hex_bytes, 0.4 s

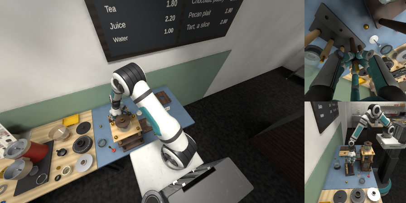R -319 814 452, -21 97 -10, -89 -23 -39, 17, tips 0 -16 146, 16 -5 146, 10 14 146, -10 13 147, -15 -5 146. Base. Head -25 52. Camera 972, 0 79 62, 100 0 0

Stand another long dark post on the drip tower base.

81B807621800800800FD58007FF8057FD8027FB7F47F97FD7F880480C8098007FF800800800800800
